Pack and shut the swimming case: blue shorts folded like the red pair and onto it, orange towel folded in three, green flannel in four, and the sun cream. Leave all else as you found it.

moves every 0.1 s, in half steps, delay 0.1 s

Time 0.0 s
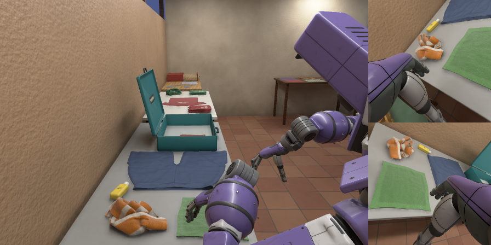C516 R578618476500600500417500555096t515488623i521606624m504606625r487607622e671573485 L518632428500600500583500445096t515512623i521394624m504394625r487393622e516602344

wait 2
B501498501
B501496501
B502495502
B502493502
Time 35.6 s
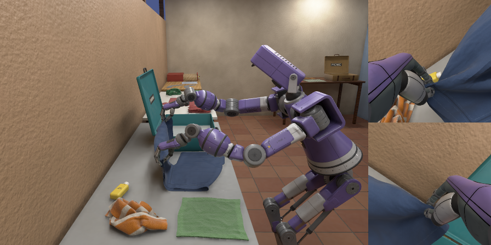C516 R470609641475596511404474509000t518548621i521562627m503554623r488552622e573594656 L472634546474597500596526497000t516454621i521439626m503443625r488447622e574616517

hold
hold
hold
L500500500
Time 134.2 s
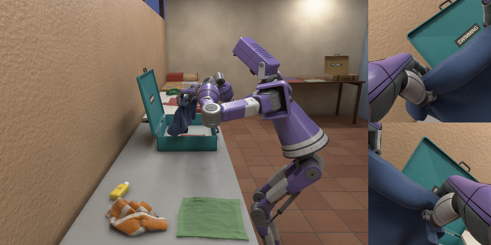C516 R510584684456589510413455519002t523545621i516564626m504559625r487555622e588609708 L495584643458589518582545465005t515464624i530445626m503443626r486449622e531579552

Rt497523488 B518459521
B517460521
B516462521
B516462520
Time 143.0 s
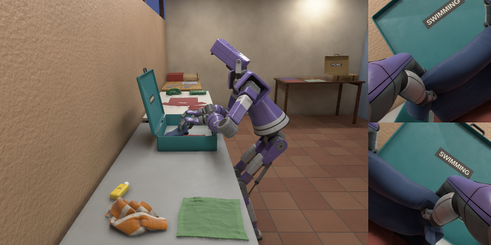C516 R498640731440580494420440493001t524546621i516565626m504559625r487555622e596638789 L496640687441580506580559492005t515463625i522443626m503444625r487449622e560612607

R527528500501500489500 L527528500500500491500
R527528500503500490500 L527526500499500488500
R525526499503500490500 L525526499499500488500
R522524500501500489500 L523524498498500490500e503502499
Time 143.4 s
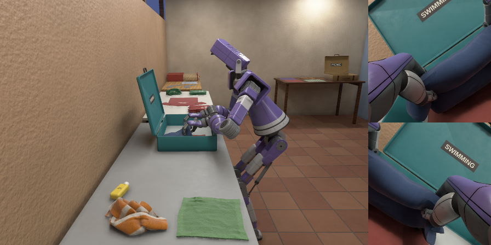C516 R504647731447585495416447492001t524546621i516564626m504559625r487555622e600638789 L502646687447585506584553491005t515463625i522443626m503444625r487450622e562614607

R522522500501500489500 L521522499500500491500
R522522500501500489500r500499500 L520520501500500491500
R520520501500502491500 L521522499498500490500
R520522501500502491500 L522522500498500490500
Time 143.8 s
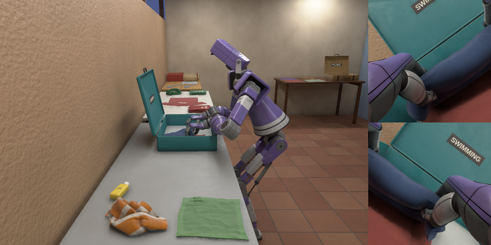C516 R508651731453588496412452492001t524546621i516564626m504559625r487555622e603638790 L506651686453588505587548491005t515463625i522443626m503444625r487450622e563614607

R521522499501500489500m501491496 L520520501500500491500
R521522499501500489500 L520520501501500489500
R518520500501500489500e502496505 L521520499499500488500m501511495
R511512501 L512512499
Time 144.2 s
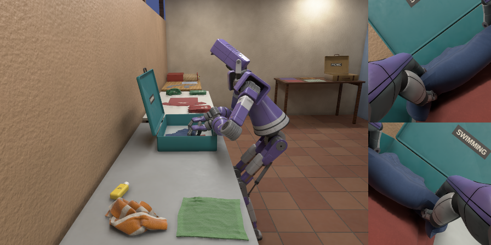C516 R513656731459591496409459492001t524545621i516564626m504559625r487554622e605638790 L511656686459591504591541491005t515464625i522443626m503444625r487450622e565616607

R504504500502500496500i504474491m500491496 L504506500
hold
Rt495524487i500474490
R500500500t492526487i494474490m500491496r500499500
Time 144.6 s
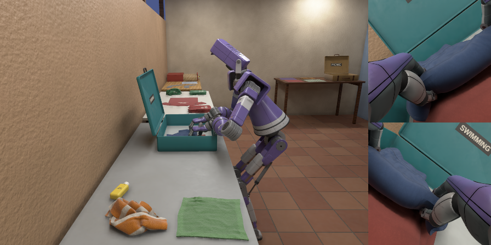C516 R515658731463593497408463492002t529543621i526563627m504558625r487554622e605637790 L513658686462593504592538490005t515464625i522443626m503444625r487450622e565616607

Ri496474489
hold
Rt492528486
Ri492475490r500499500
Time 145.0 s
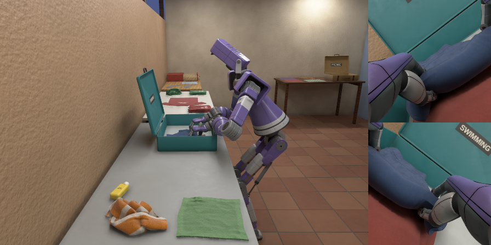C516 R515658731463593497408463492002t530543622i527563627m503556624r487553622e605637790 L513658686462593504592538490005t515464625i522443626m503444625r487450622e565616607

hold
Rt492527486i495473489m501492496
hold
hold
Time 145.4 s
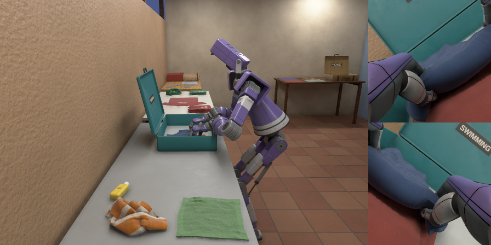C516 R515658731463593497408463492000t526545622i519564627m503556624r487552622e605637790 L513658686462593504592538490005t515464625i522443626m503444625r487450622e565616607

Rt489528486
Ri489475490
hold
Rt488530485r500499500
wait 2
R501500498 L503500499
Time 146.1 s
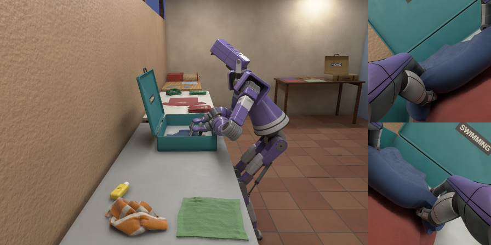C516 R515658731463593497408463492001t533541622i530561627m504554623r487551622e605637790 L513658686462593504592538490005t515464625i522443626m503444625r487450622e565616607

R504502495499500497500 L508502497499498497500
R510506494499498497500 L512506495500498496500
R512504493500498496500 L516504495500498496500
R514504494500498496500 L517504493499498493500
